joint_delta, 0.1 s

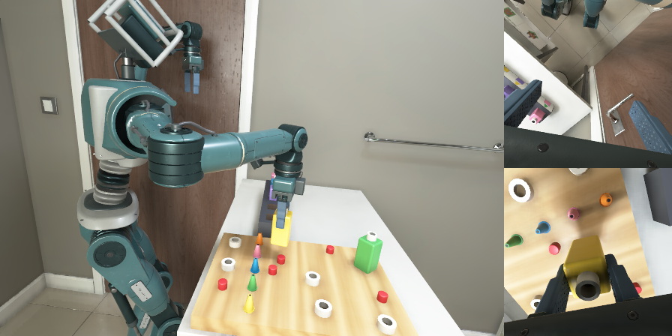R joints 96 93 -95 115 -91 91 -115, 338 -446 148, 0 -1 -100, 68 73 -1, 43. L joints -17 140 66 115 149 -95 65, 266 147 427, 0 0 -100, 0 100 0, 110. Torso joints 440. Base. Camera -46 -980 479, 45 84 -29, 89 -45 7

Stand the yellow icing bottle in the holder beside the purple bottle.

R489409503506507489576495 L499498499505498504501500 T503 B500500500
